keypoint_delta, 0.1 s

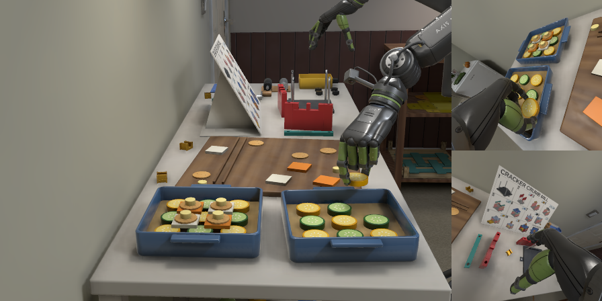R 303 250 1715, 0 100 0, -89 0 47, 96, tips 15 -12 123, 21 106 124, 4 106 125, -13 107 122, -28 104 102. L 244 405 1067, 0 100 2, 74 -1 67, 26, tips 15 -18 124, 15 -75 125, 7 -44 64, -10 -42 57, -22 -41 52. Base. Camera 1367, -1 31 95, 100 2 0

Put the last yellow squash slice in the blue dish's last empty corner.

R500500500t500500500 L519516468488499490513499508t500494499i501506499m500500500r500500500l500500500
